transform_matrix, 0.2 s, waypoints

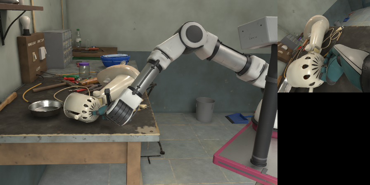R 857 359 51, 91 21 -35, 14 -97 -21, 5, tips 17 33 106, 18 62 108, 6 44 74, -10 40 66. Camera 87 989 457, 62 -73 -30, -76 -65 3
matrix: 0.383 0.138 0.913 0.857 -0.142 -0.968 0.206 0.359 0.913 -0.209 -0.351 0.051; gripper: 0.005; thumb: 0.017 0.033 0.106; index: 0.018 0.062 0.108; middle: 0.006 0.044 0.074; ring: -0.010 0.040 0.066

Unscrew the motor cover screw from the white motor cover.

matrix: 0.343 0.100 0.934 0.857 -0.500 -0.822 0.272 0.361 0.795 -0.561 -0.232 0.052; thumb: 0.018 0.033 0.106; ring: -0.010 0.040 0.065
